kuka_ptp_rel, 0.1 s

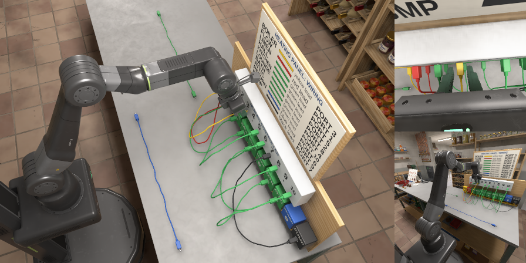R joints -2 40 53 -1 63 3, 747 -48 229, 40 0 -91, -1 -100 0, 26. Torso joints 409. Base. Camera 377 -622 1178, 18 49 -85, 94 -35 0

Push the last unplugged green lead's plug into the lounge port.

PTP_REL {A1 -0.14, A2 -1.93, A3 1.18, A4 -0.06, A5 0.74, A6 0.14}
